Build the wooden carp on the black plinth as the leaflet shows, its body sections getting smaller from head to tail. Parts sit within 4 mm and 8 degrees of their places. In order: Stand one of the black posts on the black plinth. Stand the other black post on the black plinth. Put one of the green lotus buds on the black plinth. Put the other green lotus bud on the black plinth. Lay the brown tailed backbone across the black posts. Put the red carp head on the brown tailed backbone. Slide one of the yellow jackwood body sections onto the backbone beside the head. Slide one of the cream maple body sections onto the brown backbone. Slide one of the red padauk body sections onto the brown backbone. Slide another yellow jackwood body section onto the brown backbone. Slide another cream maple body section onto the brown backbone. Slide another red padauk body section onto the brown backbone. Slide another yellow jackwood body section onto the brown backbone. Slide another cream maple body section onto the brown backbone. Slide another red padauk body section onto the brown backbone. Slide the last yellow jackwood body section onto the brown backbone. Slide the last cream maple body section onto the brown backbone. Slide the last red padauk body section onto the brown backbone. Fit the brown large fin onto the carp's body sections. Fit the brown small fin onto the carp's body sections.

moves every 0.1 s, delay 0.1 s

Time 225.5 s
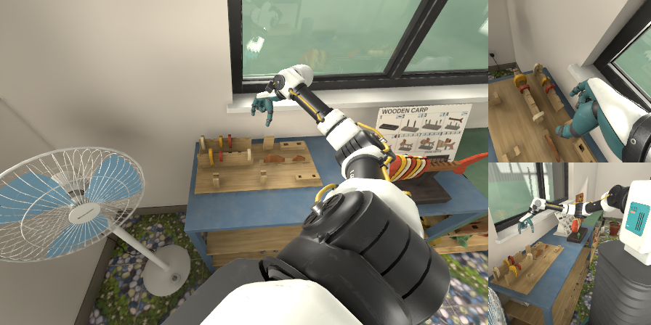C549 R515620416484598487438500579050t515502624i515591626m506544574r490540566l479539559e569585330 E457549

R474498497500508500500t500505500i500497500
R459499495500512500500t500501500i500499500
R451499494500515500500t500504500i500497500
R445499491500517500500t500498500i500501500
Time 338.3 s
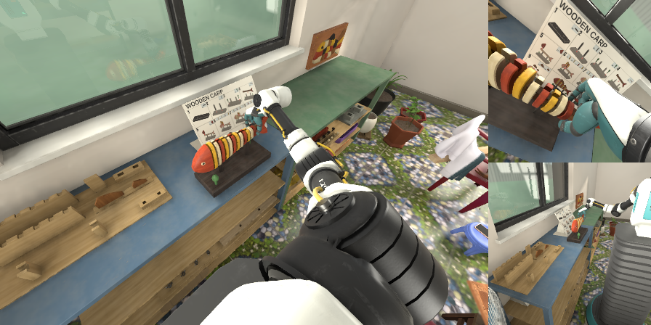C549 R508640424498600499432500573034t515512624i515579626m507544564r490542557l478542551e548600331 E457549

R500472499m500500506r500497504l501498505
R500474499m499500505r500498504l500500502
R500479498r500499505l500500502
R500487498m500500502
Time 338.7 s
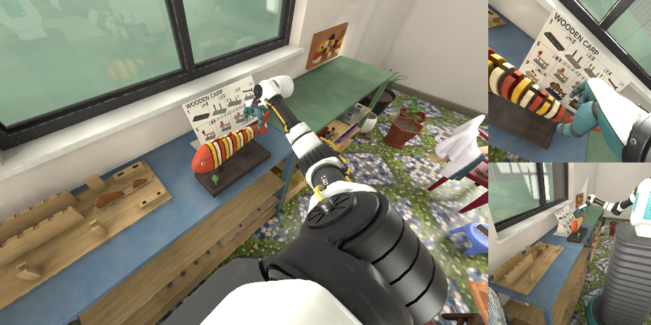C549 R508631424498600499432500573043t515507624i515586626m506543573r490540563l478539556e549598333 E457549

Rm500500501l501499502
Rl501500502
hold
Rl500500501
R500497498i500501500m500500501
Rt500495501i502506501m500501512
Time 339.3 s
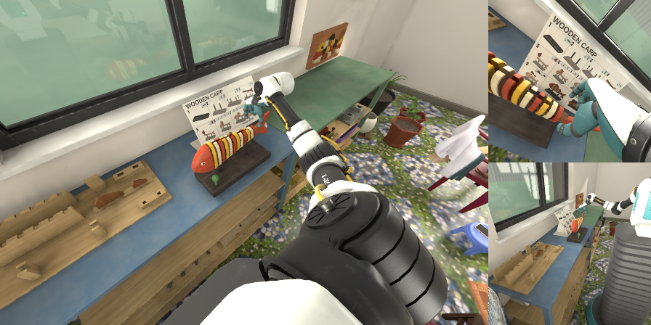C549 R508629424498600499432500573043t515507624i515586626m506543574r490540566l479539559e550597333 E457549

Rt500489500i505513500m499513533
Rt500484499i506515499m499544547
Rt500486498i506511498m501557536
Ri504507499m501546516
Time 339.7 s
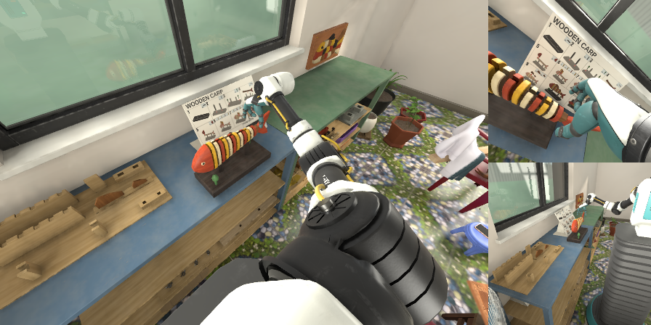C549 R509629424498600499432500573067t515497625i519599626m505557610r490540566l478539560e550597333 E457549

Rm501525501
hold
hold
R500490499t500515501i501489501m500489500
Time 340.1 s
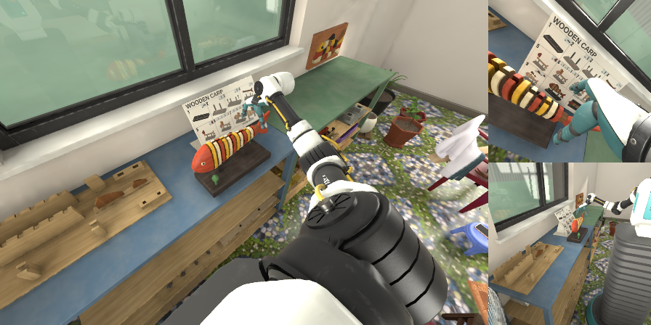C549 R509629424498600499432500573096t515488623i523605625m506606625r490540566l478539560e550597333 E457549

R500482499t500516501i501487500m500487500
R500477499t500514501i500488500m500488500
R499481498t500512500i500490500m500488500
R499487498t500513500i500487500m500488500
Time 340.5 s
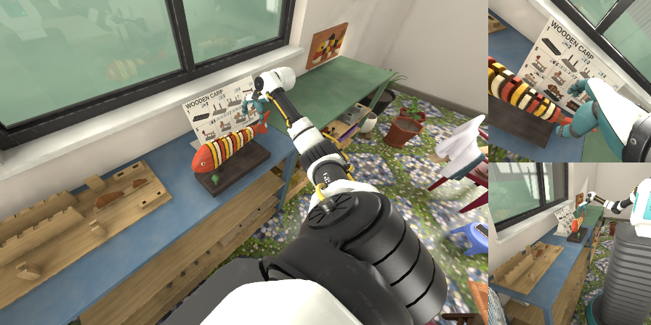C549 R509624424498600499432500573074t515503624i524592625m506594625r490540566l478539560e550595334 E457549

R500493498t500512500i500488500m500488500
Rt500511500i500489500m500488500
Rt500509500i500489500m500488500
Rt500502500i500495500m500495500
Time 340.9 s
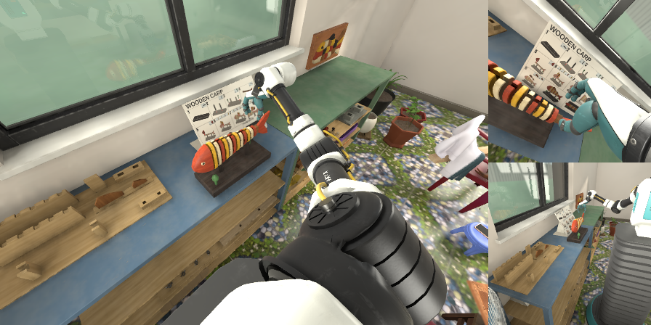C549 R509622424498600499432500573045t515518625i524577625m506579625r490540566l478539560e550594335 E457549

Rt500503500i500496500m500495500 B501502503
Rm500499500 B505511513
Rt501506499i500496499m500497499r500500498l500500498 B510524529
Rt501502500i500498500m500499500r500500501l501500500 B515537545
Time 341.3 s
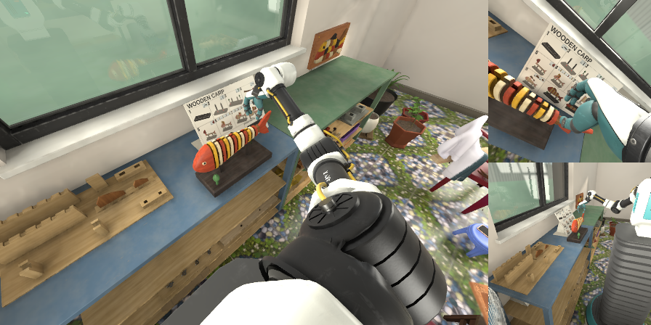C549 R508622424498600499432499573033t515523625i524570626m506571625r490540566l478539560e548594334 E457549

Ri500501500r500500501 B518548558
Rt500499500i500501500l500500501 B521555566
B523559571
B522559570
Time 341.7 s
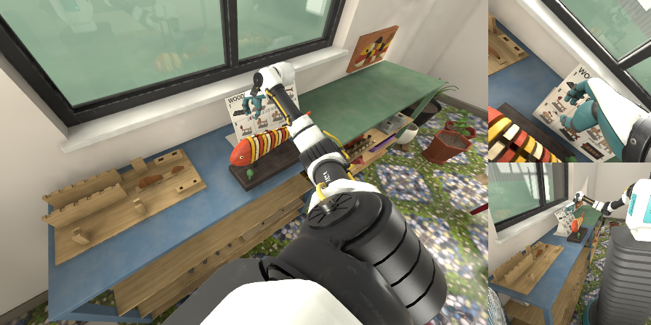C549 R507621423498600499432500573030t515525624i524569625m506570625r490540566l479539560e549594333 E457549

B521556567
B518548558
B515538546
B510525531
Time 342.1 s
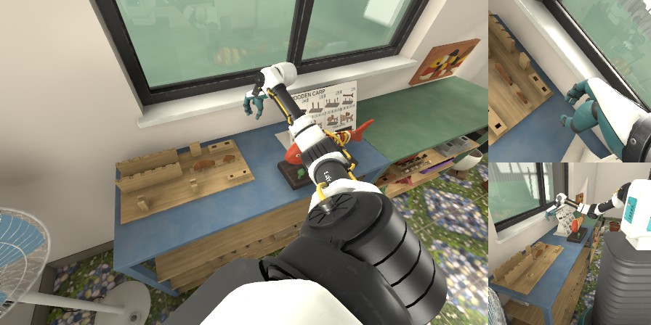C549 R510621424499600499432500573030t515525624i524569625m506570625r490540566l478539560e553594334 E457549

B504511515
hold
hold
hold
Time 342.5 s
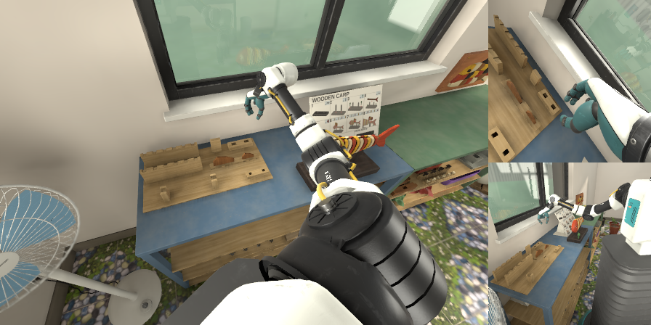C549 R510621425498600499432500573030t515525624i524569625m506570625r490540566l478539560e553594335 E457549

hold
hold
hold
hold
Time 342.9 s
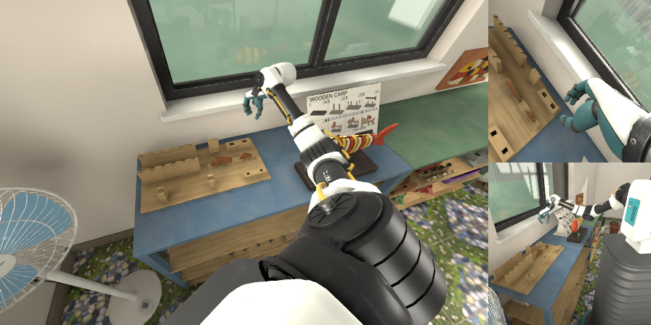C549 R508621424498600499432500573030t515525624i524569625m506570625r490540566l478539560e550594334 E457549

hold
hold
hold
hold
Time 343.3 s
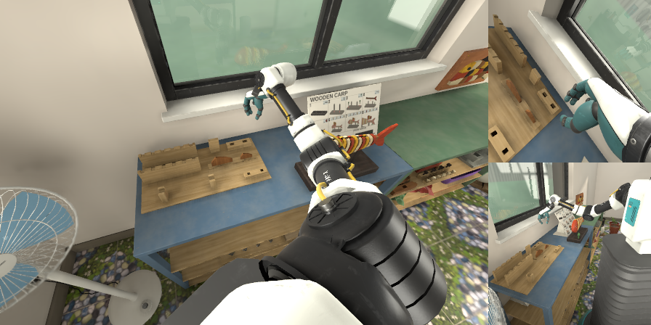C549 R509622424498600499432500573030t515525624i524569625m506570625r490540566l478539560e550594335 E457549

R488498494500503500500
R476498491500507500500
R461499485500511499500
R454498482501514499500
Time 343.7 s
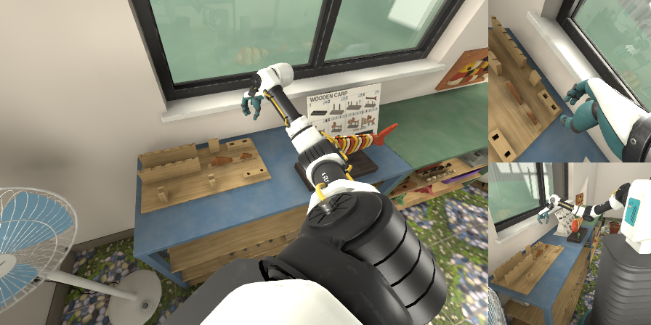C549 R505622423498600499435500576030t515525624i524569625m506570625r490540566l478539560e548596334 E457549

R448498477501516499500
R449500475501517499500
R454509474500516499500
R461520475500514499500
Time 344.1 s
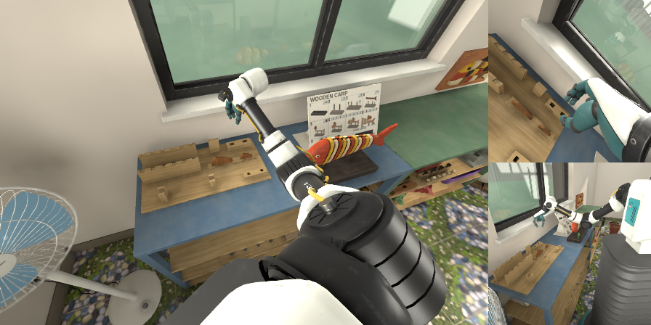C549 R487622416499600500451499587030t515525624i524569625m506570625r490540566l478539560e533606330 E457549

R472535481500510499500
R482547487500506499500
R490554493500504499500
R492555494501503500500
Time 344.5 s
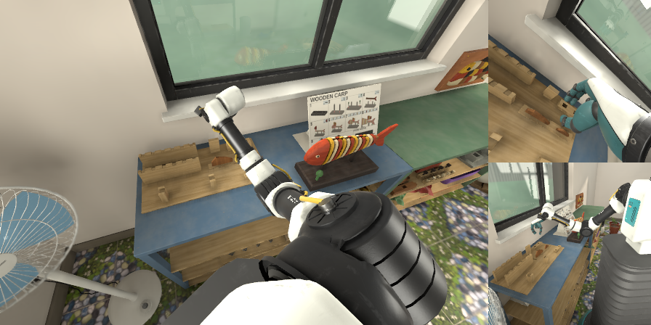C549 R475634409500600500464500593030t515525624i524569625m506570625r490540566l478539560e521614321 E457549

R492553495501503500500
R493549495
R494538496
R496528496500501500500
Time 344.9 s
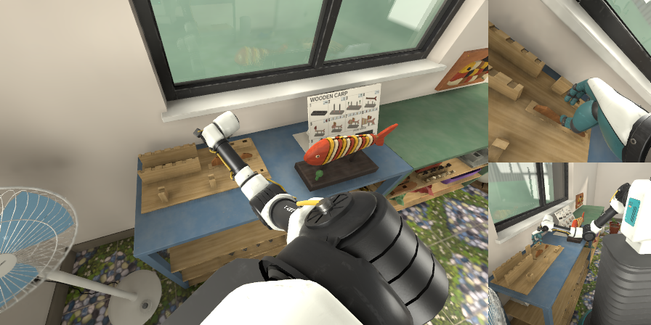C549 R472654408500600500468500595030t515525624i524569625m506570625r490540566l478539560e517619314 E457549

R498513497
R499505498
hold
hold
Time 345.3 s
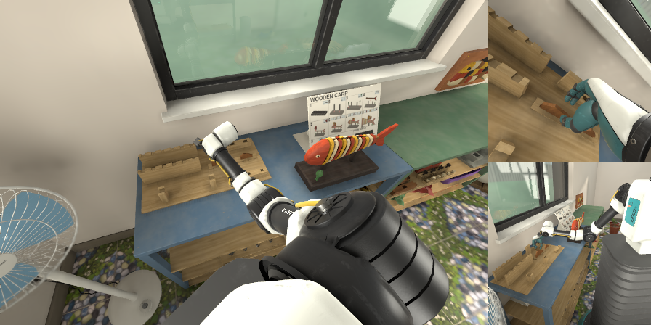C549 R471662407500600500468500595030t515525624i524569625m506570625r490540566l478539560e516620313 E457549

hold
R500504499t500504500i500496500m500495500
R500511499
R500517499t500504500i500496500m500495500
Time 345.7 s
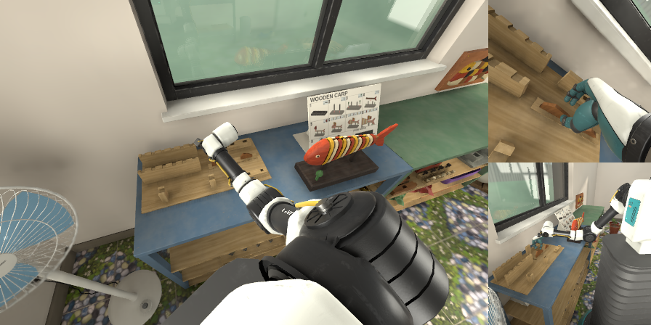C549 R471664407500600500468500595026t515526624i524567625m506567625r490540566l478539560e516620313 E457549

R501518499501501500500t500504500i500496500m500495500
R501516499t500504500i500496500m500495500
R500513498i500496500m500495500
R500507498t500504500i500496500m500495500
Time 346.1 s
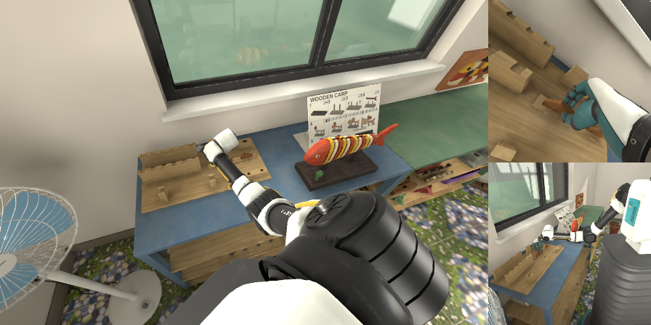C549 R472671407500600500469500595015t515531624i524562625m506561625r490540566l478539560e515621312 E457549

Ri500496500m500495500
Rt499504500i500496500m500495500
Rt499504500i500496500m500495500
Rt500499500i500495500m501500500
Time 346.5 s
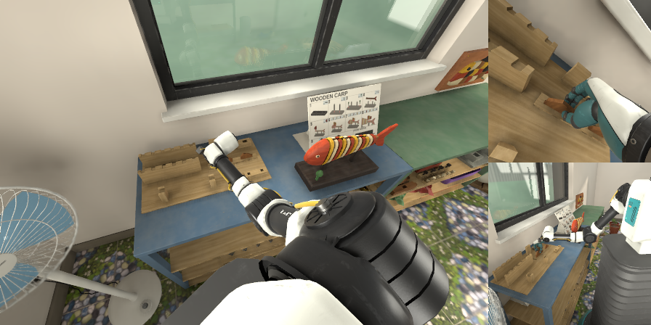C549 R471672407500600501469499595007t515535624i524557625m506556626r490540566l478539560e515621312 E457549

Rt500499500i500495500
Rt500502499i500499500m500498499
Rt500509498i499499499m499495498r500500499l501500499
Rt501513496i499498498m499494497r500500497l501500497
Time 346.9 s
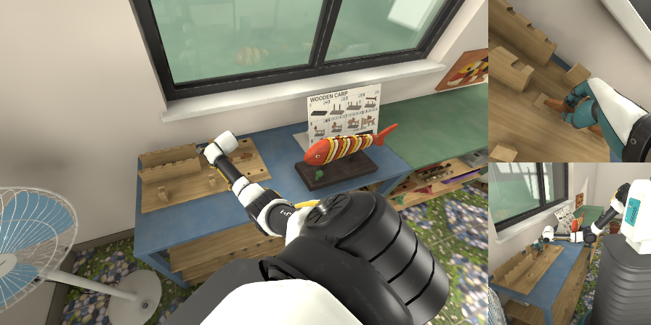C549 R472672407500600501469499595006t515534625i524554626m506555626r490540566l478539560e515621312 E457549

Ri499496498
Rt501511497m500494498r500500497l501500497
Rm500495498l502499499
Rt501510497
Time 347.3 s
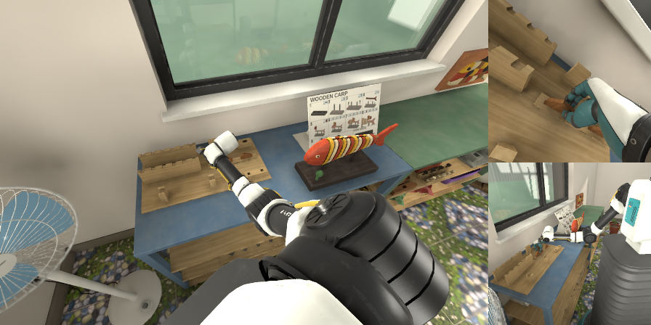C549 R472672407500600501469499595004t515536624i524555625m506555626r490540563l479539556e515621312 E457549

hold
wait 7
R499489499
R499479499
R500468499
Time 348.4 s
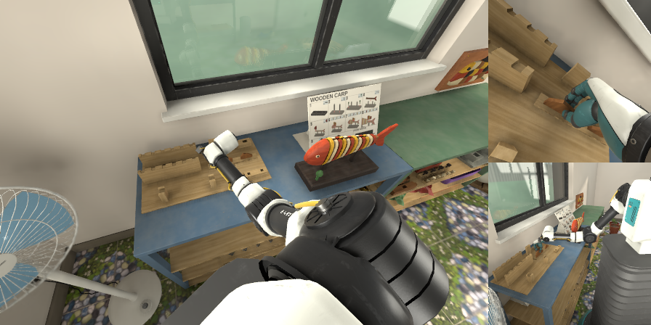C549 R471671407500600501469499595004t515536624i524555625m506555626r490540562l480538556e515621311 E457549

R501461499
R501451499
R501444500500499500500
R502440500
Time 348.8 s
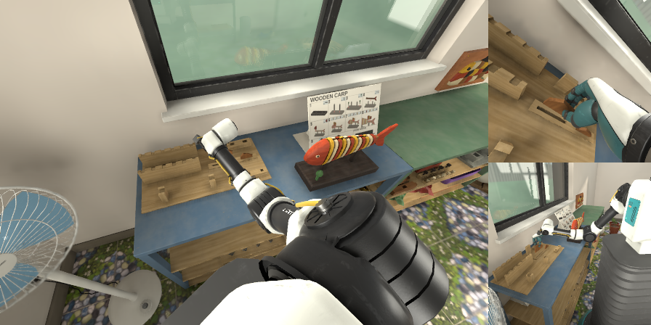C549 R472656407500600501469499595004t515536624i524555625m506555626r490540562l480538556e516620313 E457549

R503440500
R503440500499499500500
R503439500499498500500
R504440501
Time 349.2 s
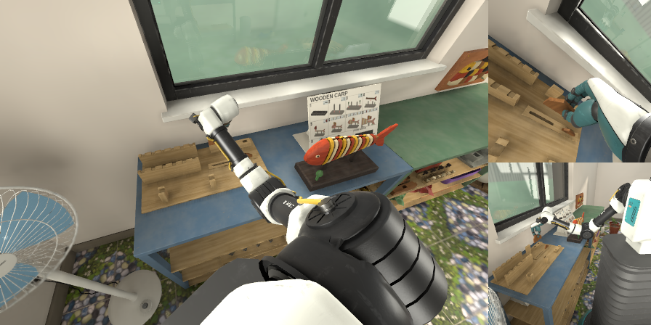C549 R473634408500600501468499595004t515536624i524555625m506555626r490540562l480538556e517616318 E457549

R505440501500498499500
R512443504500496499500
R520448507500492500500
R532461512500488500500
